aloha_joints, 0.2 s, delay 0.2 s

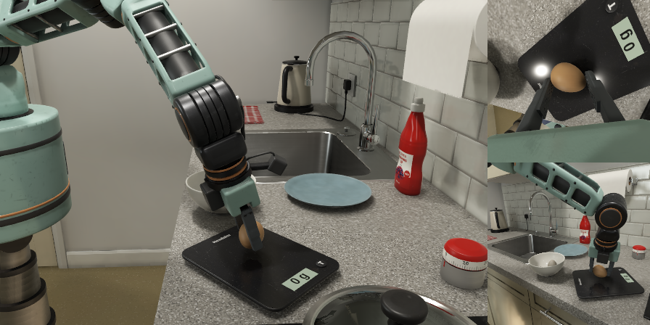R joints 71 72 -33 60 -120 -63 90, 157 -717 51, 34 -3 -94, -41 -90 -12, 50. Torso joints 292. Camera -300 -1117 387, 70 63 -32, 67 -74 0
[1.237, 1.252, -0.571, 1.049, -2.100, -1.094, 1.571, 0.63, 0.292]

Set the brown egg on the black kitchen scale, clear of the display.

[1.251, 1.272, -0.553, 1.028, -2.109, -1.083, 1.599, 0.60, 0.291]
